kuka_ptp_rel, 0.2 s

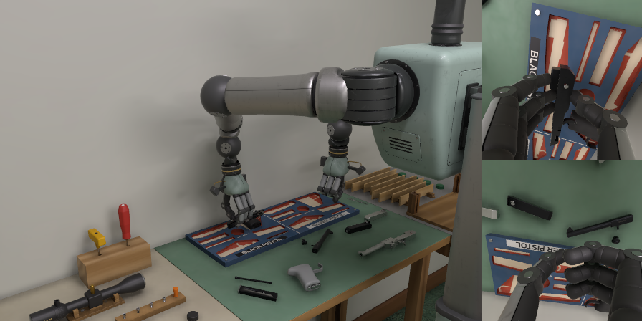R joints 86 27 -108 111 -73 -10 69, 429 -103 125, 0 -1 -100, -25 97 -1, 0, tips 0 0 146, 23 11 108, 0 11 108, -23 11 108. L joints 87 27 -114 75 -69 11 -33, 555 204 92, -15 -2 -99, 98 14 -15, 14, tips 0 19 145, 23 -22 146, 0 -12 146, -23 -14 146. Torso joints 889. Base. Camera -533 1021 739, 75 -58 -32, -61 -79 0

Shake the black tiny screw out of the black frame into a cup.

R: PTP_REL {A1 0.01, A2 -0.01, A3 0.01, A4 0.13, A5 -0.04, A6 -0.05, A7 0.14}
L: PTP_REL {A1 0.30, A2 -3.42, A3 -2.45, A4 -11.23, A5 0.70, A6 3.76, A7 -9.66}
L: GRIP(0.0)
